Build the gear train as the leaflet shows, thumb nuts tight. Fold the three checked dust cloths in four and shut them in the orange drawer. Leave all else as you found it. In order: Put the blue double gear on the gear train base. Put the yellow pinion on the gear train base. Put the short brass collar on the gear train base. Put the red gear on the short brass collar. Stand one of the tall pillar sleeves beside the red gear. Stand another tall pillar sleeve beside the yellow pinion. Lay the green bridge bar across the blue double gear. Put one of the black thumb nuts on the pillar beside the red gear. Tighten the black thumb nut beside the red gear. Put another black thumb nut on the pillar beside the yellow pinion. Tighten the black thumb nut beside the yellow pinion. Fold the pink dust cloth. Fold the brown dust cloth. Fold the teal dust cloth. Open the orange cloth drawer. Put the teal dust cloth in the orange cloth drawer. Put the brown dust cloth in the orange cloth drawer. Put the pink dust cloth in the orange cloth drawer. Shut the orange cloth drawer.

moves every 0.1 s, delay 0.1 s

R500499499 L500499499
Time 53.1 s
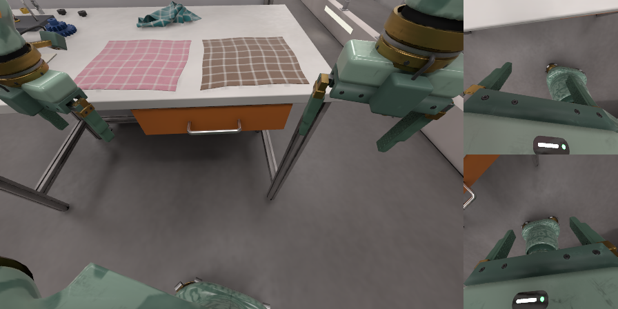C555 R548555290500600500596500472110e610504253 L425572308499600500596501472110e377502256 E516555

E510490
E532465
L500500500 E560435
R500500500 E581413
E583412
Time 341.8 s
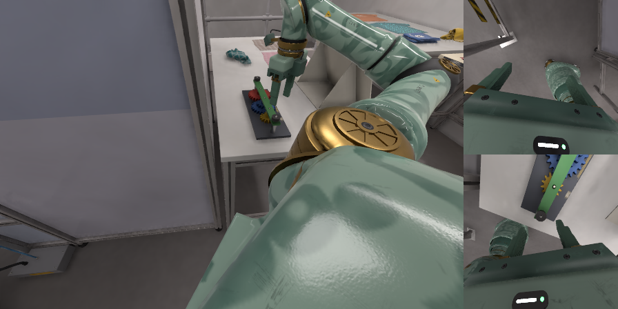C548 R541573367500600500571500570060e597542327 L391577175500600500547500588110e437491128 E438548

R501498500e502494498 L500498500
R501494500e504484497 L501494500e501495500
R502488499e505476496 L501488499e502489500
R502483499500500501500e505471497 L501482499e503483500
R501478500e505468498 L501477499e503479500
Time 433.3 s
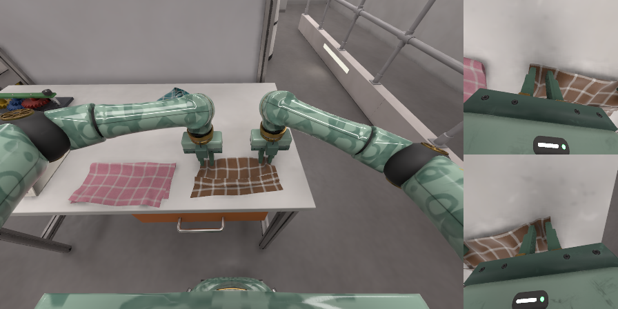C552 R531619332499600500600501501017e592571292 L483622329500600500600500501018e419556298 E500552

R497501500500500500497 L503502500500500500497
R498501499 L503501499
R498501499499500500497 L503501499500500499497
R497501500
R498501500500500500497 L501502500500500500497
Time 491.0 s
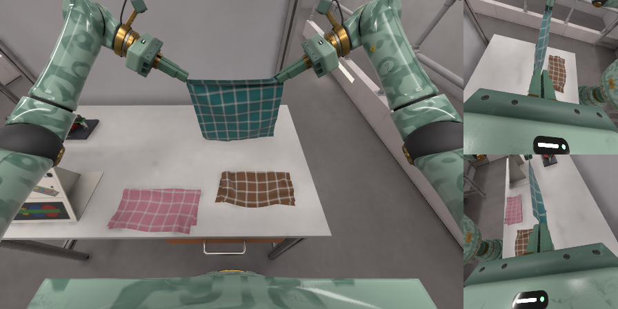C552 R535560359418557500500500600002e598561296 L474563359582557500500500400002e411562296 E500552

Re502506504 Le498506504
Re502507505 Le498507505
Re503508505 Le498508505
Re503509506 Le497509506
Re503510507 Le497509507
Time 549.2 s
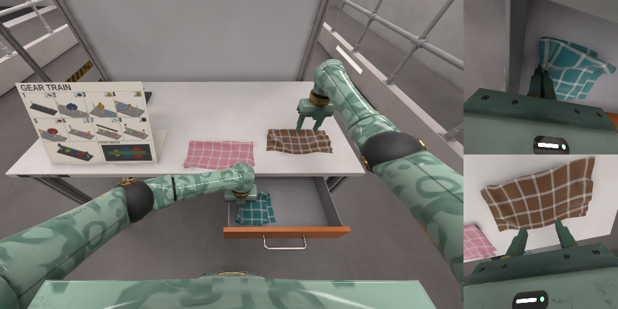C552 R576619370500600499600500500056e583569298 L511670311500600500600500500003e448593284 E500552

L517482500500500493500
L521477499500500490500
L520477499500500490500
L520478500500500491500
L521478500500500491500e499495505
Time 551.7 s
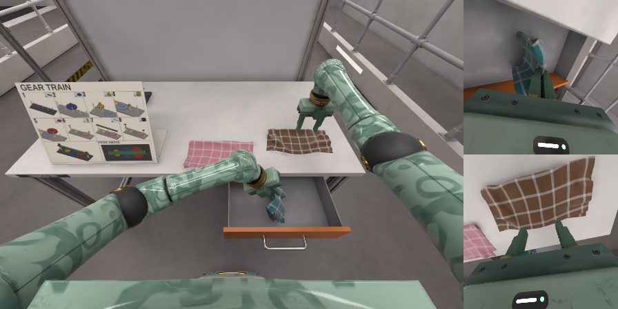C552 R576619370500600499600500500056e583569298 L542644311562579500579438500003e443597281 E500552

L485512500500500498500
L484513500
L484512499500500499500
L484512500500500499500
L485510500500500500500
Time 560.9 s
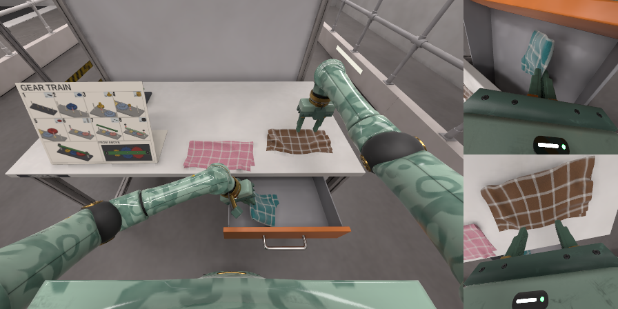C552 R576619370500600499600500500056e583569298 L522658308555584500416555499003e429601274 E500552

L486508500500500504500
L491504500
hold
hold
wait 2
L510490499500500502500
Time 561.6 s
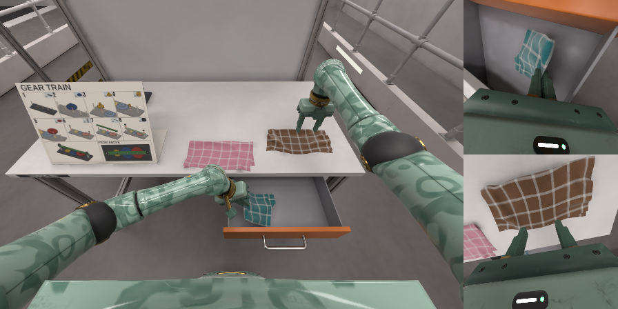C552 R576619370500600499600500500056e583569298 L518660308552586500414552499003e427600274 E500552

L520481499500500505500
L525476499500500506500
L525476499500500506500
L524476499500500506500
L524477499500500506500
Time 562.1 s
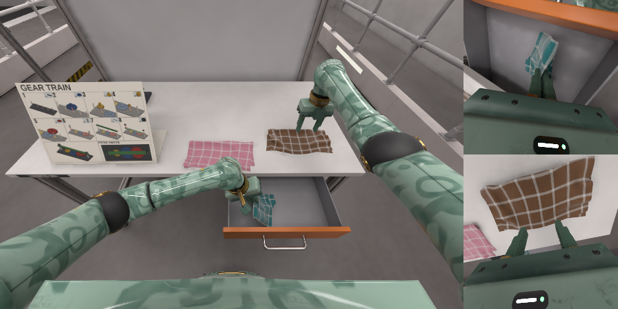C552 R576619370500600499600500500056e583569298 L528650308544590500410544498003e438596282 E500552

L524479498500500507500
L524481497500501508500
L524481497500501508500
L524481497500500508500
L524481497500500508500
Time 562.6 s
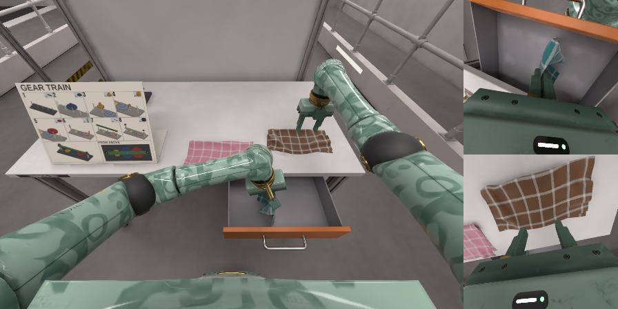C552 R576619370500600499600500500056e583569298 L541640307532595500405532499003e456588288 E500552

L522482498500500507500
L514488498500500505500
hold
hold
hold
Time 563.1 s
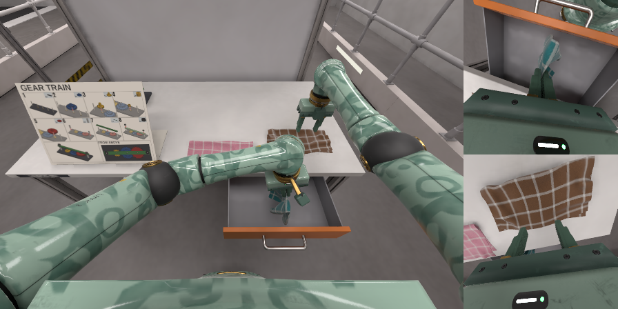C552 R576619370500600499600500500056e583569298 L548634307523597500403523498003e465582290 E500552

hold
hold
hold
hold
hold
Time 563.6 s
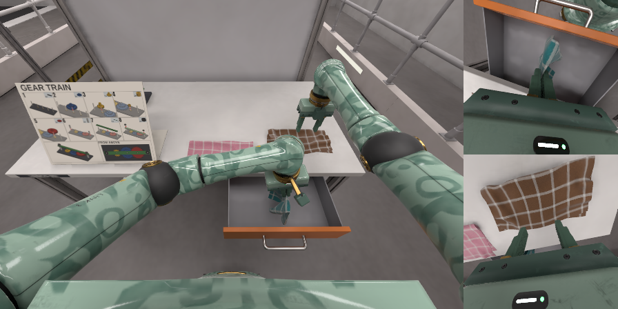C552 R576619370500600499600500500056e583569298 L548634307524597500403524499003e465582290 E500552

hold
hold
hold
hold
hold
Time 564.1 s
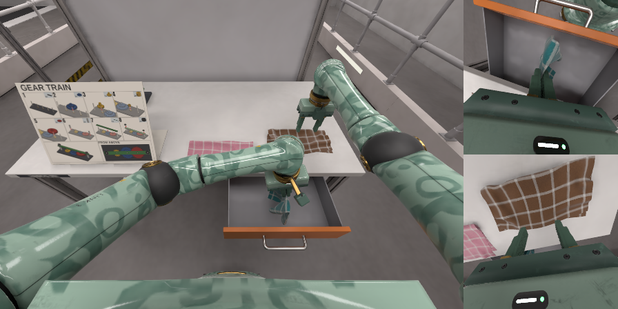C552 R576619370500600499600500500056e583569298 L548634307524597500403524499003e465582290 E500552

hold
hold
hold
hold
hold
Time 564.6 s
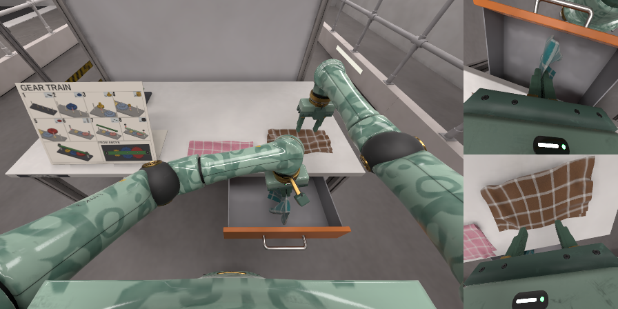C552 R576619370500600499600500500056e583569298 L548634307524597500403524499003e465582290 E500552

hold
hold
hold
L498498503500500506500
L496497505500500513500
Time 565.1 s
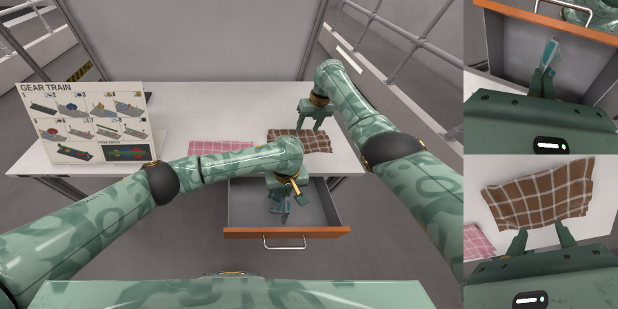C552 R576619370500600499600500500056e583569298 L548634307523597500403523499003e466581290 E500552

L496497506500500516500
L496497506500500515500
L497497504501500510500
hold
L499499500
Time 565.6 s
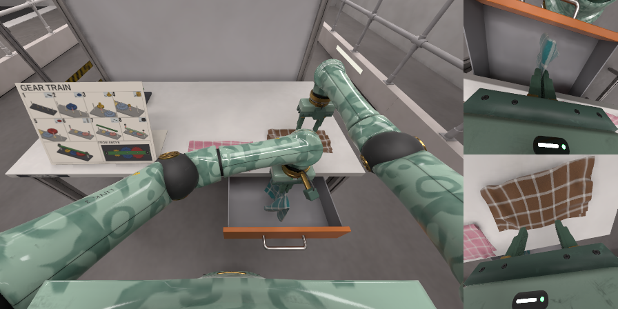C552 R576619370500600499600500500056e583569298 L546633310501600500400501498003e477574289 E500552

hold
hold
L500499499500498500500
L500499499499483500500
L500499500499467500500
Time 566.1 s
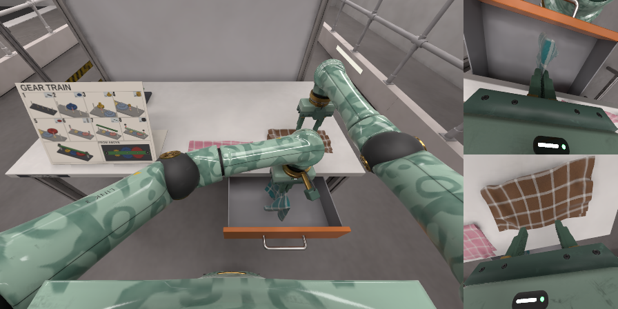C552 R576619370500600499600500500056e583569298 L546633310501600500400501495003e476574290 E500552

L500500500500459500500
L500500499500457500500
L500500499499457500500
L500499499499457500500e501502499
L500499500499457501500
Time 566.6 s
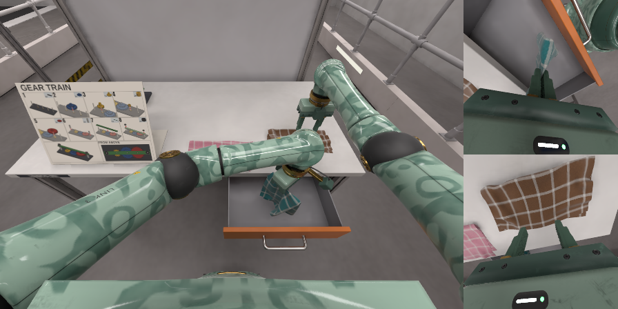C552 R576619370500600499600500500056e583569298 L546633310501600500430501428003e476575290 E500552

L500499500500457501500
L500499500500457500500
L500500499500457500500
L499500499499458500500
L500499499499458500500
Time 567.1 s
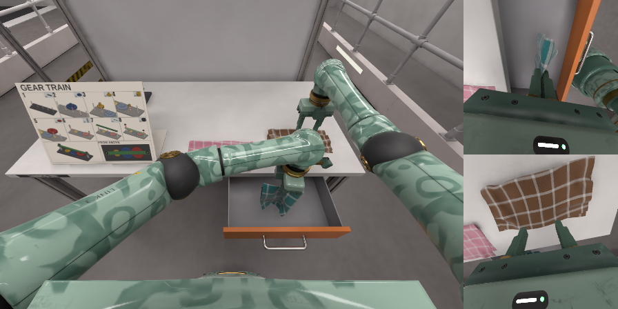C552 R576619370500600499600500500056e583569298 L546633310501600501501501400003e477574289 E500552

L500499500500457500500
L500500500500457500500
L500500499499457500500
L499499499499457500500
L500499499500457500500
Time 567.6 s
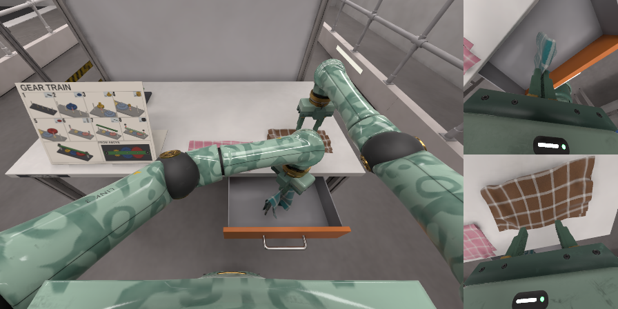C552 R576619370500600499600500500056e583569298 L546633310501600500571500430003e476574290 E500552

L500500500500457500500
L500500500499457500500
L500499500499460500500
L500499499500475500500
L500499499500490500500
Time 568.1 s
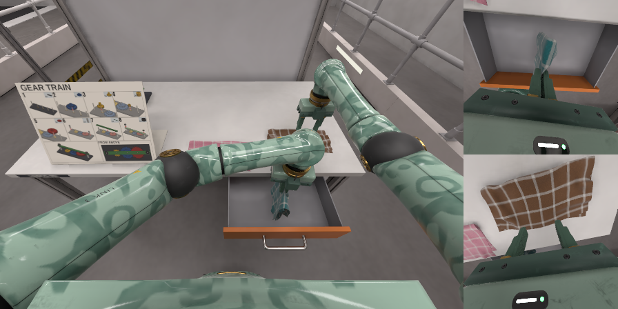C552 R576619370500600499600500500056e583569298 L546633310501600501600500496003e477574290 E500552

hold
hold
hold
hold
L504502500500500493500
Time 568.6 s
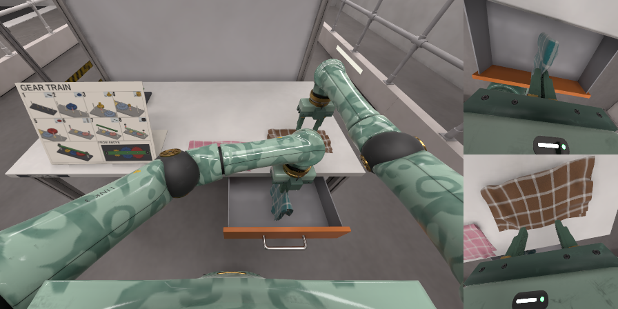C552 R576619370500600499600500500056e583569298 L546633310501600501600499500003e477574290 E500552

L508504501500500486500
L510504502500500483500
L511503501500500482500
L511504501500500482500
L509504501500500483500
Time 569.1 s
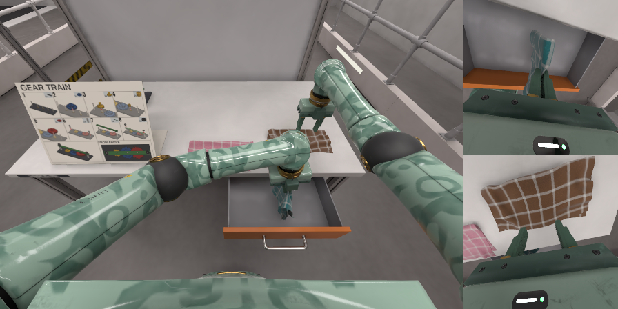C552 R576619370500600499600500500056e583569298 L551635310526597500597474499003e467582290 E500552

L501505501500500487500
L492507501500500491500
L488509500500500493500
L488510500500500494500
L488510500500500494500
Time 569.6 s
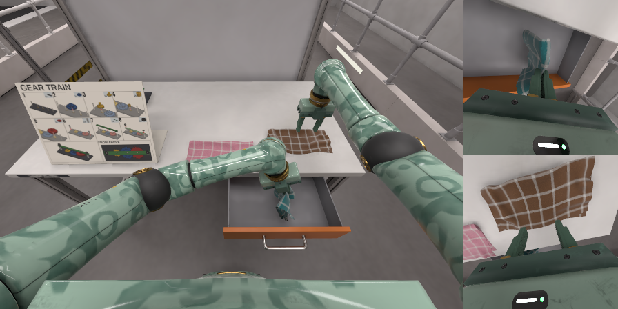C552 R576619370500600499600500500056e583569298 L549639311544590500590456499003e456589287 E500552

L488509500500500494500
L488509500500500494500
L487509500500500494500
L486510500500500495500
L485512500500500495500
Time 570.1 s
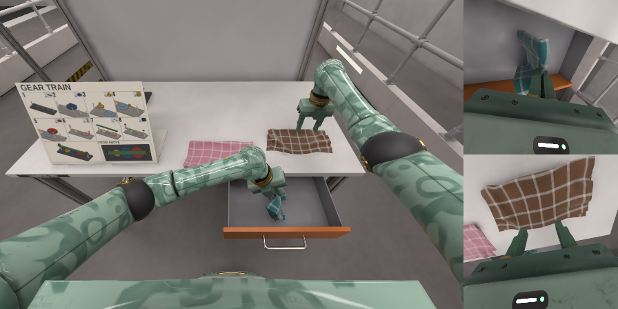C552 R576619370500600499600500500056e583569298 L543644311553585500585447499003e446595283 E500552

L484513500500499496500
L484513500500499496500
L484512500500500496500
L484512500500500496500
L485511499500500499500
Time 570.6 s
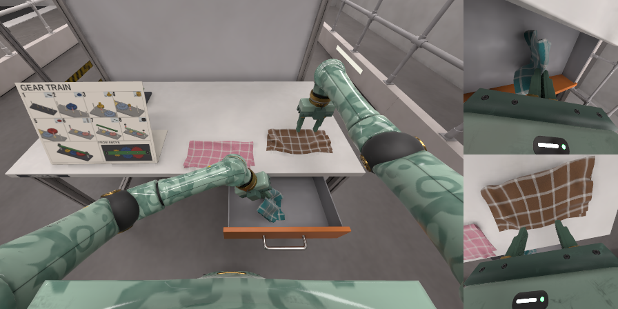C552 R576619370500600499600500500056e583569298 L535650311559581500581441500003e437599279 E500552

L486509499
L487508500500500502500
L486508500500500503500
L486509500500500503500
L486509499500500503500
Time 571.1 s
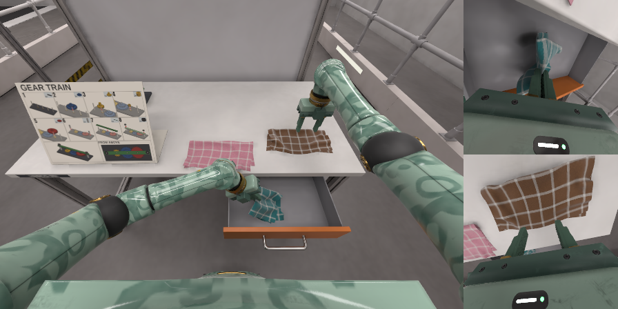C552 R576619370500600499600500500056e583569298 L527655311557582500582443500003e432599277 E500552

L484509500500500503500
L483508500500500504500
L483508500500500505500
L484508500500500505500
L489506499
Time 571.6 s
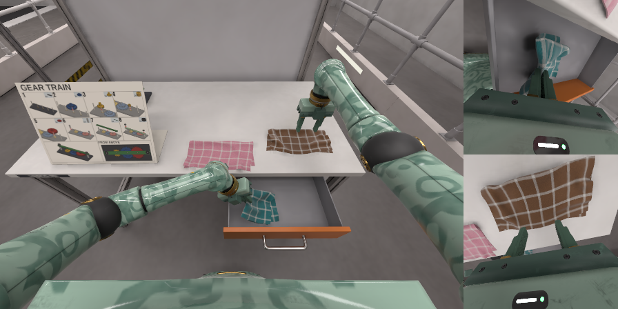C552 R576619370500600499600500500056e583569298 L519660311551586500586449500003e428599276 E500552

L496502499
hold
hold
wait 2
L500499500501500500523
hold
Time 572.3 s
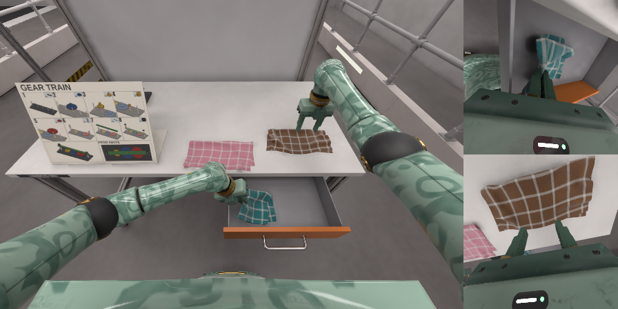C552 R576619370500600499600500500056e583569298 L517661311550587500587450499012e428599276 E500552

L500500499500500500500
hold
L498497499
L495491500
L493487500
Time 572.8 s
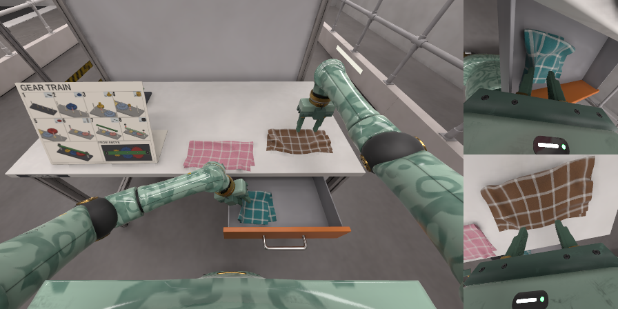C552 R576619370500600499600500500056e583569298 L516660311550587500587450500026e426599276 E500552

L493486500
L493486499
L493486499
L497487499500500504500
L503488498500501511500
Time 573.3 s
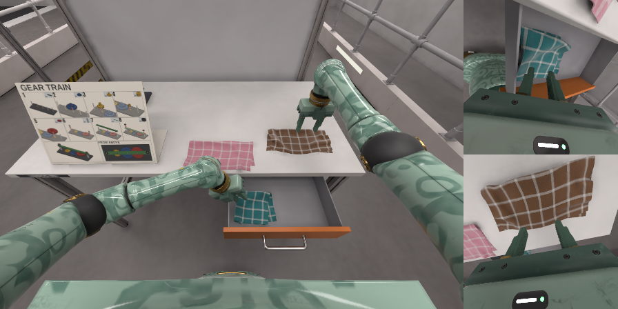C552 R576619370500600499600500500056e583569298 L513653311548587500587452500026e422596278 E500552

L508489496500501516500
L510489495500500518500
L509488495500500519500
L509488496500500519500
L508488496499500518500
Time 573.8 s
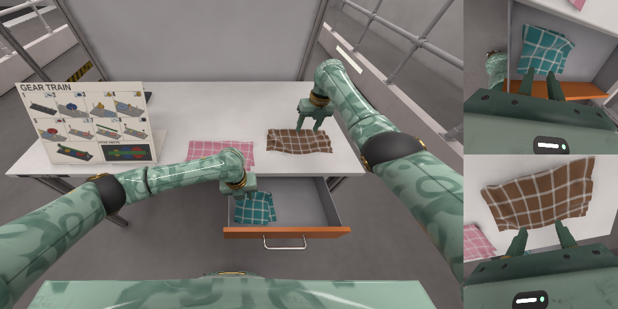C552 R576619370500600499600500500056e583569298 L517647309519598501598481499026e437588288 E500552

L509487496499500518500
L507489496500501515500
hold
hold
hold
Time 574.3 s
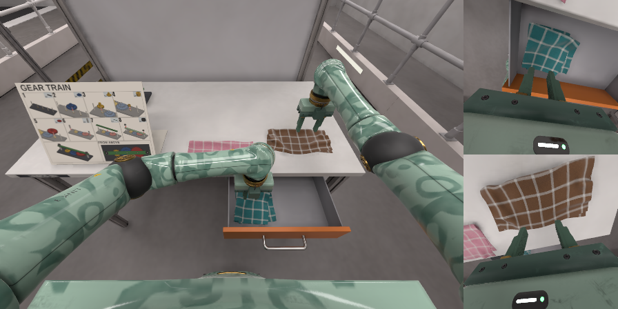C552 R576619370500600499600500500056e583569298 L520643308500600500600500499026e449582293 E500552

hold
hold
L513510496500499500474
L525521493
L532527491
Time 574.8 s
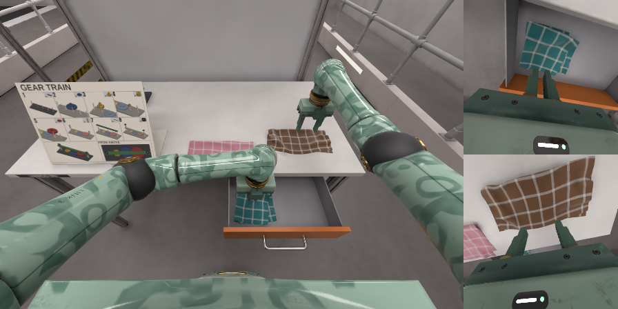C552 R576619370500600499600500500056e583569298 L525647306500600500600500500000e455584291 E500552

L532527491
L532527491
L532526491
L532526491500500499500
L523519493
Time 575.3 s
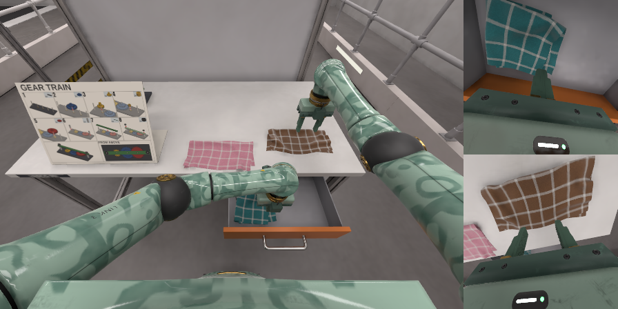C552 R576619370500600499600500500056e583569298 L541661302499600500600501499000e475587281 E500552

L511508497
hold
L500500500
hold
hold
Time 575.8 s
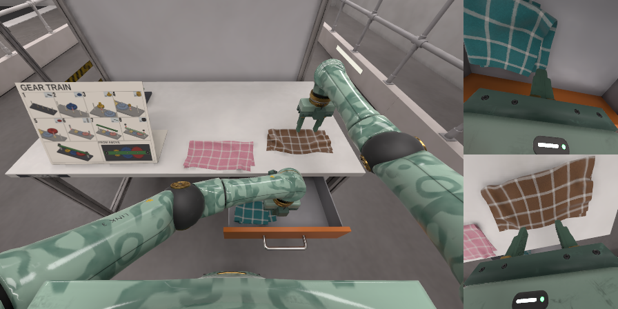C552 R576619370500600499600500500056e583569298 L544664302500600500600500499000e478587279 E500552

hold
hold
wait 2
L502507500500499493500
L504514501500499486500
L504517502500500482500
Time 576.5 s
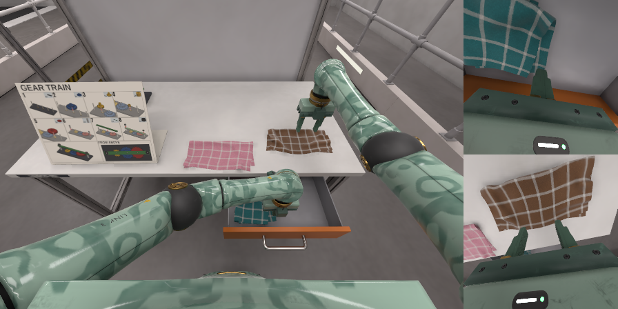C552 R576619370500600499600500500056e583569298 L544667302509600500600491500000e474590279 E500552

L504515502500500482500
L502510501500500488500
hold
hold
hold
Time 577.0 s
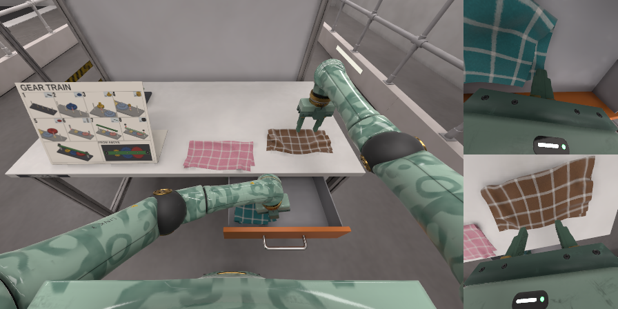C552 R576619370500600499600500500056e583569298 L546671302526597499597474500000e467594279 E500552

L500500499
L500502499
L500503500
L500502500
L500502500
L500502499
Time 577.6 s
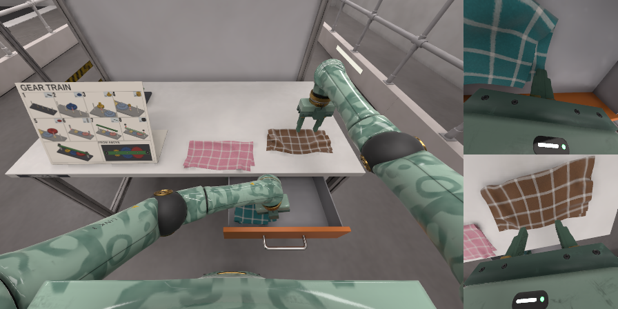C552 R576619370500600499600500500056e583569298 L546672302526597499597474500000e468594278 E500552

hold
hold
hold
L500501500
hold
L500501500
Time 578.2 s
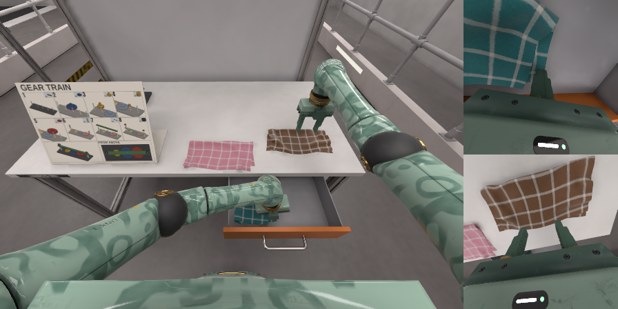C552 R576619370500600499600500500056e583569298 L546673302526597499597474500000e468595278 E500552

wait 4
L500501499
hold
hold
L497501499
L495501499
L493501499
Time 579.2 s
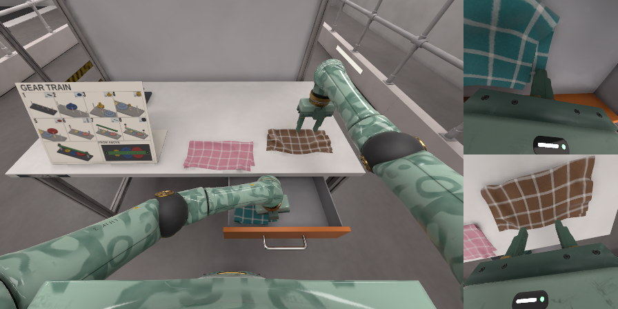C552 R576619370500600499600500500056e583569298 L545673302526597500597474500000e467595278 E500552

L493501498
L493501498
L494501498
L494501498
L494500498
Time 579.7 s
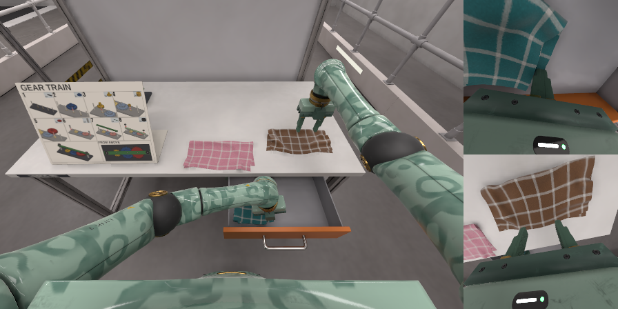C552 R576619370500600499600500500056e583569298 L542673301526597500597474500000e463596278 E500552

L496495499e493498505
L498488499e493495507
L496477501
L493468503
L491464502500500500500
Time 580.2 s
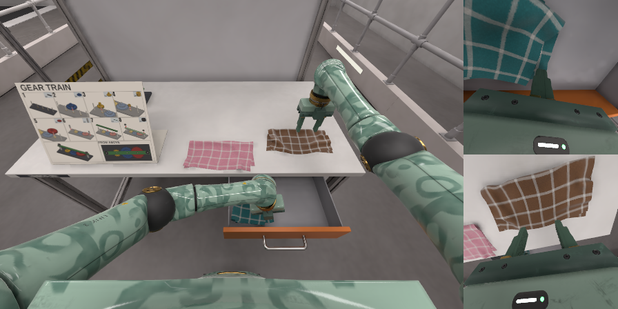C552 R576619370500600499600500500056e583569298 L540667301526597500597474500000e458594282 E500552

L491466502
L494478502
hold
hold
hold
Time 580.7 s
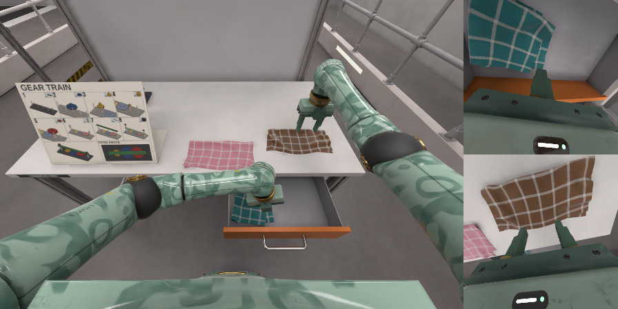C552 R576619370500600499600500500056e583569298 L537656302526597500597474500000e453591286 E500552

hold
L507514497
L513529496
L516536495501500500500
L515534495
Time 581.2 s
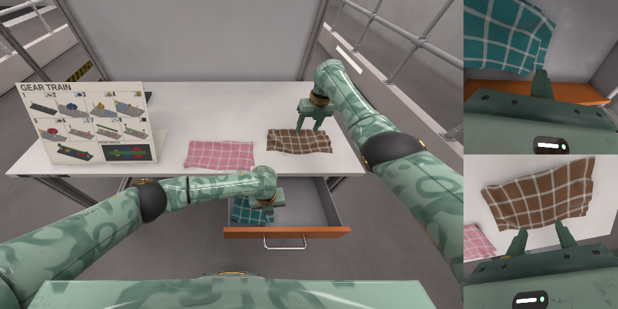C552 R576619370500600499600500500056e583569298 L540663302526597499597474500000e460594282 E500552

L509524496501500500500
L503514498
L500508500
L500507500
L500504500
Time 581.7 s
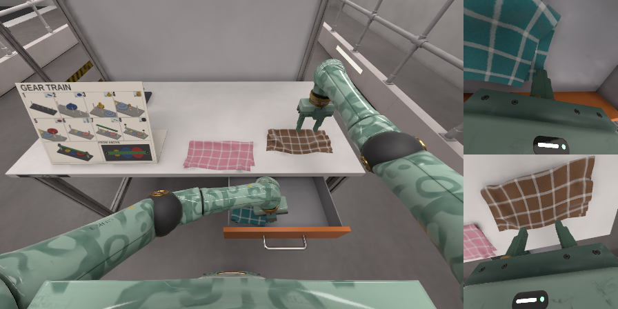C552 R576619370500600499600500500056e583569298 L544673301526597500597474499000e465596278 E500552

hold
hold
L497502499
L495502499
L493502499
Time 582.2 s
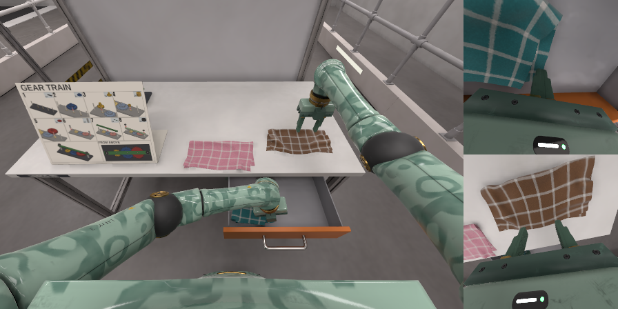C552 R576619370500600499600500500056e583569298 L543673300526597500597474499000e464596278 E500552

L492502499
L492502499
L493502499
L493502499
L493502499e494499503
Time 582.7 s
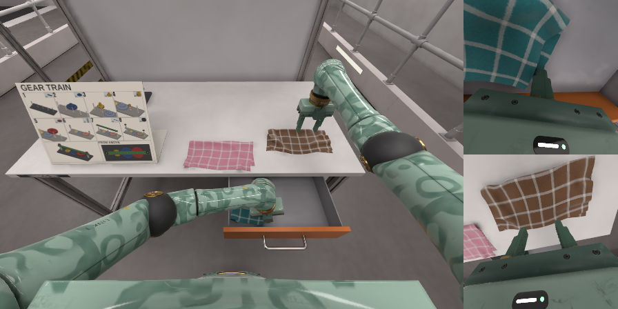C552 R576619370500600499600500500056e583569298 L540673300526597501597474499000e461597278 E500552

L493502499
L493502499
hold
hold
hold
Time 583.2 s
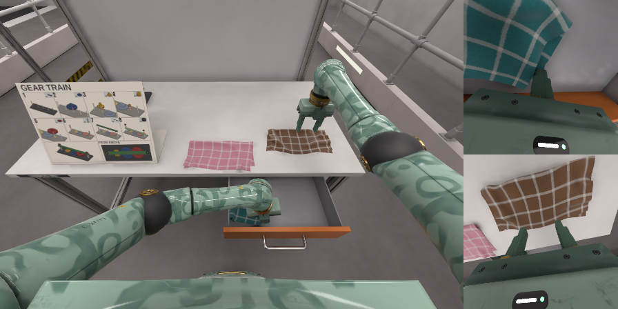C552 R576619370500600499600500500056e583569298 L538673300526597500597474499000e458597279 E500552

L499496500
L498488500
L496475502
L493464505
L491458506
L491460505
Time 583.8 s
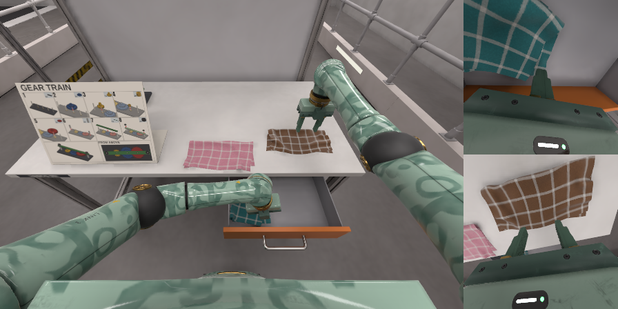C552 R576619370500600499600500500056e583569298 L536662301526597501597474500000e452593284 E500552

L494475503
L498491501
hold
hold
L500499500
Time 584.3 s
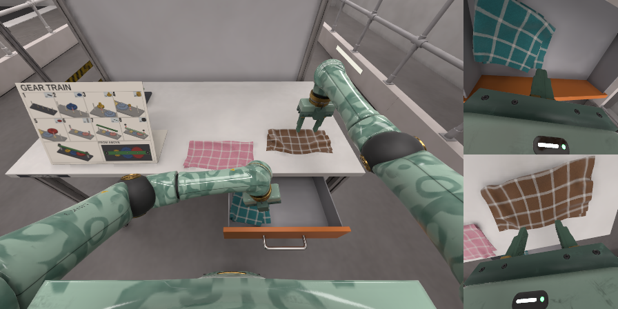C552 R576619370500600499600500500056e583569298 L534654302526597500597474500000e450591286 E500552

hold
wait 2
R496498500500500500494 L490485504500500502540
R493497501 L479470509500500505540
R491496502 L474463512500501506534
R491496502501500500500 L474463513500501506500
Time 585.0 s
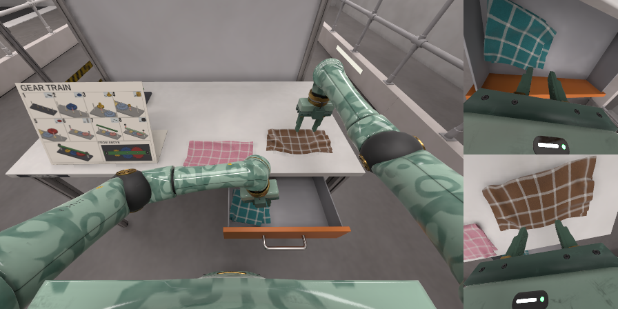C552 R575618370500600499600500500056e581568299 L529646305522598500598478500049e445585291 E500552

R492496501 L475463512500500506500
R492496501 L474464513499500506500
R491495501 L470472522499500505500
R490494501 L466479532500500504500
R490494501 L464484537500500503500
